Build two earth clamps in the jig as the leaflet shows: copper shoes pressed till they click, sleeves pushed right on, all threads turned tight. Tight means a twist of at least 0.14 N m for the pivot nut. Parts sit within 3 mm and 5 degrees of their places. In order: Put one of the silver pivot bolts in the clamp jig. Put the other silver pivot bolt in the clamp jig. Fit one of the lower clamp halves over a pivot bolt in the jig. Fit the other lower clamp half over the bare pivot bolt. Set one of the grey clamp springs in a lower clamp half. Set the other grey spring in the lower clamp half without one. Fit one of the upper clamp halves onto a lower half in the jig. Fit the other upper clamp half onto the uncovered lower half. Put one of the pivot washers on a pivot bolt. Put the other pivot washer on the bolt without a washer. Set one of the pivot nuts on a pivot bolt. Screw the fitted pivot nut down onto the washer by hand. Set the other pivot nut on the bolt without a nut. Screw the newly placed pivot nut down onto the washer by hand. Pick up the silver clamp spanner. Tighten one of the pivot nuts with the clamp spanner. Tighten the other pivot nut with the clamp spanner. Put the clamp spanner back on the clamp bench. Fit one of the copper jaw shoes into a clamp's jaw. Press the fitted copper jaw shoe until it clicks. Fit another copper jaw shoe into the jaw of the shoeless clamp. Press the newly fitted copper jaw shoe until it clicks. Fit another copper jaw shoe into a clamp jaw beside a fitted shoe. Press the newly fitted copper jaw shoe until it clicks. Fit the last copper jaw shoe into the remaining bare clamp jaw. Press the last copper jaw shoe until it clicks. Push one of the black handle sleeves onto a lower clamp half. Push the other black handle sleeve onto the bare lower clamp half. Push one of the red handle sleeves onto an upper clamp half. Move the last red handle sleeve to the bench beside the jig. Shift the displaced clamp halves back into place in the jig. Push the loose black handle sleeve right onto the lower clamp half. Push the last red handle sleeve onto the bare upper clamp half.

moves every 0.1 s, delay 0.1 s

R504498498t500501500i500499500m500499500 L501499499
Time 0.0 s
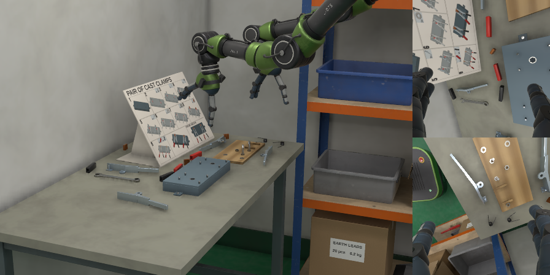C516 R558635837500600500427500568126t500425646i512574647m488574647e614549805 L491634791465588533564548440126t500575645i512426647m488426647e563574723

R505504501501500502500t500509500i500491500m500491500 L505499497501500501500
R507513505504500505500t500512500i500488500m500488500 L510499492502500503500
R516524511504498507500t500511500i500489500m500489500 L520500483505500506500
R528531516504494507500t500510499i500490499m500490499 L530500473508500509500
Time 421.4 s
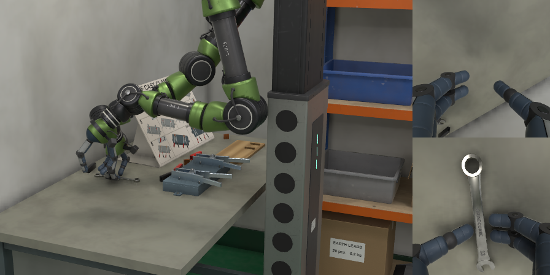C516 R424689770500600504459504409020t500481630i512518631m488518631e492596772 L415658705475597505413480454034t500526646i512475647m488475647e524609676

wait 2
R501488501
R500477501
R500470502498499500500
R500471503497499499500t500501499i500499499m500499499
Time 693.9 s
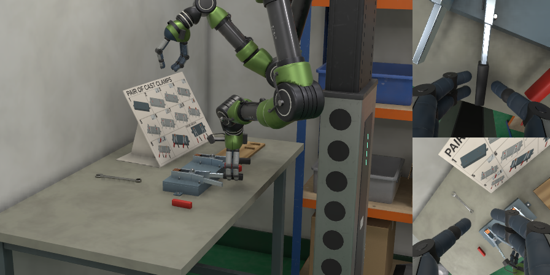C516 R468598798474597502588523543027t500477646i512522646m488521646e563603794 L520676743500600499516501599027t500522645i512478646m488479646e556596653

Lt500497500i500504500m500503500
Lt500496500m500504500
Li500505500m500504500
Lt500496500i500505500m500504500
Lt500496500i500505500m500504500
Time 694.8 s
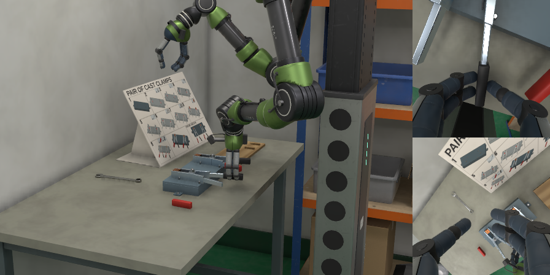C516 R468598798474597502588523543027t500477646i512522646m488521646e563603794 L520676743500600499516501599011t500515646i512487647m488486647e556596653

Lt500488494i500511495m500509496
Lt500474486i500522490m500519491
Lt500465477i500530484m500526485
L500499500t500467479i500528485
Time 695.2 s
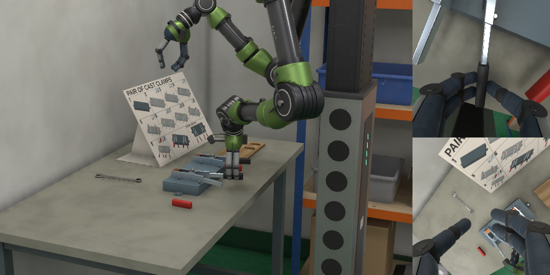C516 R468598798474597502588523543027t500477646i512522646m488521646e563603794 L520676743500600499516501599007t500513644i512488646m488488646e556596653

L498499500
L495499500m500526486
L491499501
L488500502
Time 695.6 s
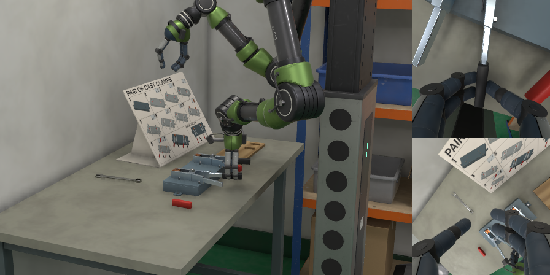C516 R468598798474597502588523543027t500477646i512522646m488521646e563603794 L519676743500600499516501599007t500512644i512488646m488488646e557596654

L486500502
L486500502
L488499502
L491499501
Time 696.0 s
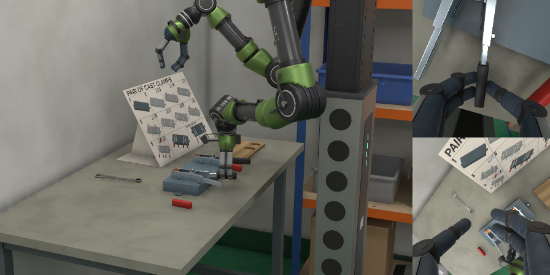C516 R468598798474597502588523543027t500477646i512522646m488521646e563603794 L514676744500600499516501599007t500512644i512488646m488488646e558597658

L493499501
L494500501
L495500501
L495499501
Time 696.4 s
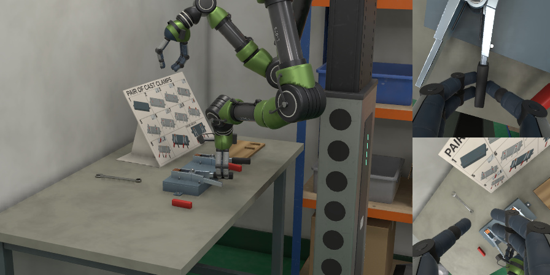C516 R468598798474597502588523543027t500477646i512522646m488521646e563603794 L512676744500600499516501599007t500512644i512488646m488488646e558598660

L495499501
L494499501
hold
Lt500469481m500527485
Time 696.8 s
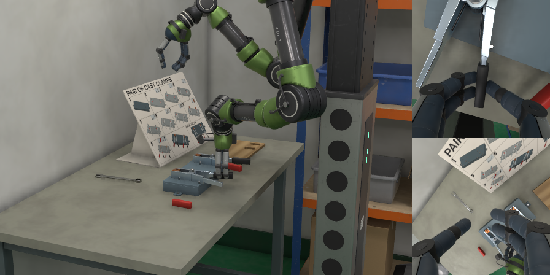C516 R468598798474597502587523543027t500477646i512522646m488521646e563603794 L512676744501600499516501599007t500513644i512488646m488488646e558598661

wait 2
L494499501
L493498501
hold
Lt500468480m500526486
L495499501
L497499501
L499499500
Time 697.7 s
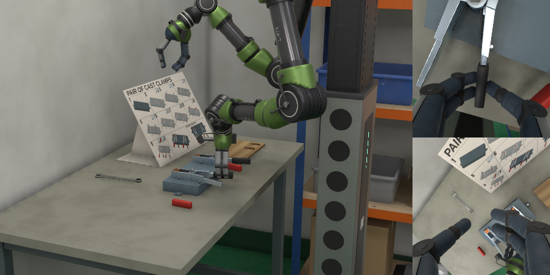C516 R468598798474597502587523543027t500477646i512522646m488521646e563603794 L512676744500600499516501599007t500512644i512488646m488488646e558598661

L500499500
hold
hold
hold
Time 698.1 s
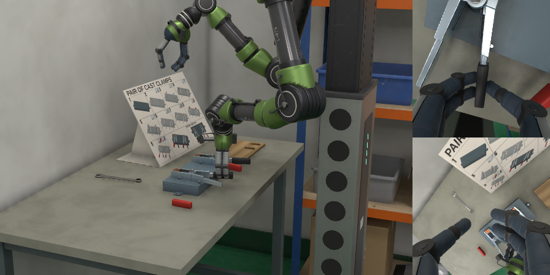C516 R468598798474597502588523543027t500477646i512522646m488521646e563603794 L512676744500600499516501599007t500512644i512488646m488488646e558598660

L500499500t500470481i500526486m500525487
Lt500475486i500522489m500520490
L501499500t500480490i500518492m500516493
L502499500t500486494i500513495m500511495
L503499499t500492497i500508497m500507497
L504499499t500494498i500506497m500505498
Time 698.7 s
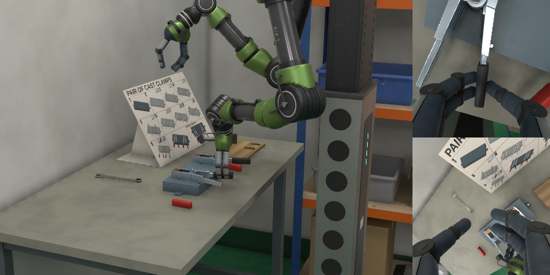C516 R468598798474597502588523543027t500477646i512522646m488521646e563603794 L512676744500600499516501599009t500513644i512488647m488487646e558598660

L505499499t500496499i500505498m500504499
Lt500496499i500504498m500503499
Lt500497499i500504499m500502499
Lt500497499i500503499
